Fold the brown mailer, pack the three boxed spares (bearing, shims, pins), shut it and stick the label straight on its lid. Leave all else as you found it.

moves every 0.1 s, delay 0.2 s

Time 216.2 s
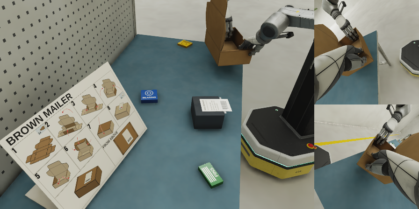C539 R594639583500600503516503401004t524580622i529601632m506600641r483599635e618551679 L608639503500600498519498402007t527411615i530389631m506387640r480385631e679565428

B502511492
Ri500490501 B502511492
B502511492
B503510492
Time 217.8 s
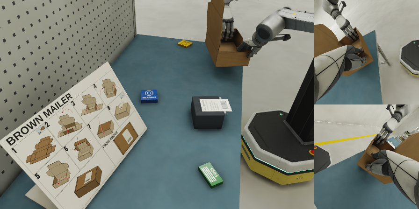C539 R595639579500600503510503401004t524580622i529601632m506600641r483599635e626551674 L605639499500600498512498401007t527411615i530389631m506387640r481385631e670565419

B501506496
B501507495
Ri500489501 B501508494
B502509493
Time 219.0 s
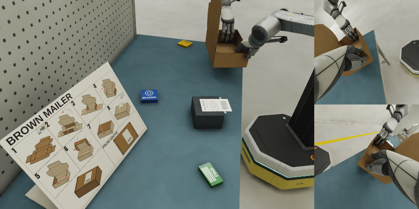C539 R595639576500600504504504400004t524580622i529601632m506600641r483599634e631551670 L601639495500600498507498400007t527411615i530389631m506387640r481385631e662565412

B501508494
B501506495
B501505496
B501504497
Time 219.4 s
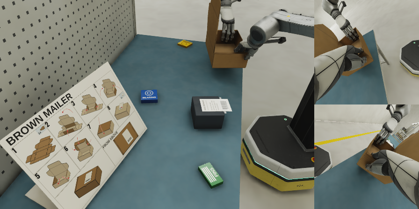C539 R596639575500600504502504400004t524580622i529601632m506600641r483599634e633551668 L599639494500600498505498400007t527411615i530389631m506387640r481385631e659565410

Lm499506501
hold
B500501499
B501502498
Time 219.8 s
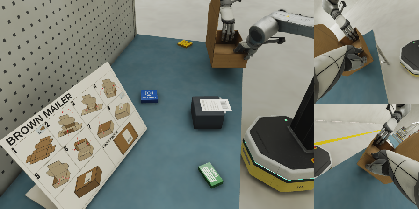C539 R596639575500600504502504400004t524580622i529601632m506600641r483599634e634551667 L599639494500600498504498400007t527411615i530389631m506387640r481385631e657565409

B501504497
Lm500505501 B501505496
B501507495
B502508494
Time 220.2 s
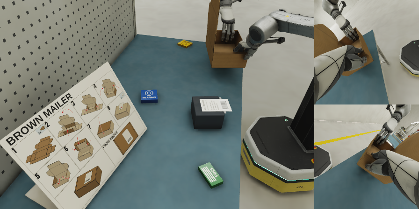C539 R596639575500600503501503400004t524580622i529601632m506600641r483599634e635551667 L599639494500600498504498400007t527411615i530389631m506386640r481385631e657565409

Rm501496500 Lm500506501 B502509493
B502510493
B502510492
B502511492
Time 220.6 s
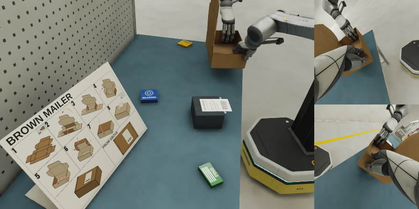C539 R596639574500600503499503400004t524580622i529601632m506600641r483599634e636551665 L597639492500600498502498400007t527411615i530389631m506386640r481385631e654565407

B502511492
Li499509502 B502511492
B502510492
B502510492
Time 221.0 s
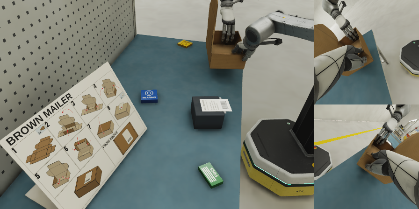C539 R596639572500600503497504400004t524580622i529601632m507600641r483599634e639551663 L596639491500600498500498400007t527411615i530389631m506386640r481385631e650565404

B502509493
B502508493
Rm500495500 B502507494
Lm500505501 B501506495
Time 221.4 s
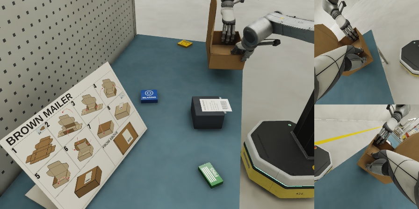C539 R596639571500600504495504400004t524580622i529601632m507600641r483599634e641551661 L594639490500600498497498400007t527411615i530389631m506386640r481385631e647565402

B501505497
B500503498
hold
B500501499
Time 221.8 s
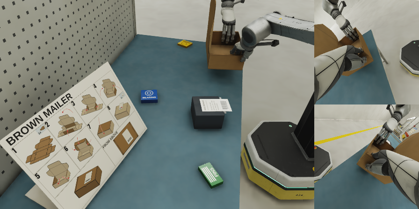C539 R596639570500600503494504400004t524580622i529601632m506600641r483599634e642551659 L593639489500600498496498400007t527411615i530389631m506386641r481385631e644565400

B501502499
B501503498
B501504497
B501506495
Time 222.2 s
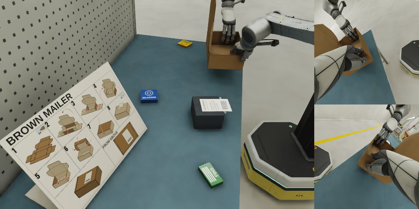C539 R596639570500600503493503400004t524580622i529601632m506600641r483599634e642551659 L593639489500600498496498400007t527411615i530389631m506386641r481385631e644565400

B501508494
B502509493
Lr502508502 B502509493
B502510493
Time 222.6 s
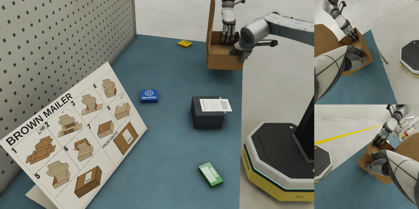C539 R596639570501600503492503400004t524580622i529601632m506600641r483599634e644551658 L592639488500600498494498400007t527411615i530389631m506386641r481385631e642565399

B502510492
Rm500496500 B502511491
B502511492
B502511492
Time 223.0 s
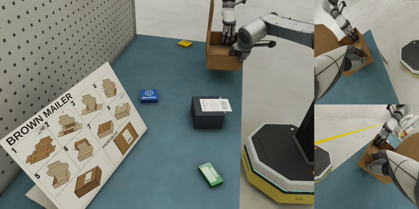C539 R596639568501600503490504401004t524580622i529601632m506600641r483599634e645551655 L590639487500600498492498400007t527411615i530389631m506386641r481385631e638565397

B502510492
B502509493
B502508494
Rr500495501 B502507494
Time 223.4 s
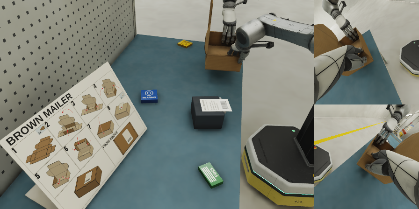C539 R597639567501600503487504401004t524580622i529601632m506600641r483599634e648551653 L588639486500600498490498401007t527411615i530389631m506386641r481385631e634565394

B501506495
B501505496
B501504497
hold
